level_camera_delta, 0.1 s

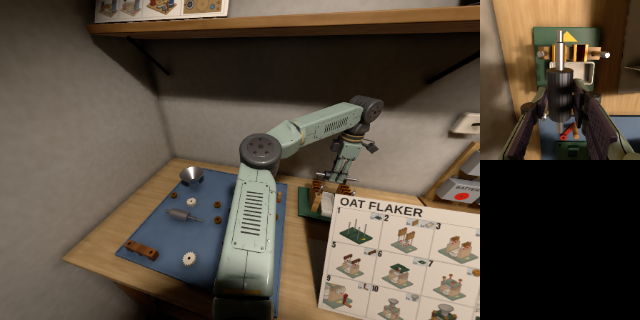R 363 384 477, 0 100 0, -28 0 -96, 35. Base. Camera 550, 0 56 83, 100 0 0

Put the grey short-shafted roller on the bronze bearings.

R502513500500500500491 B500500500
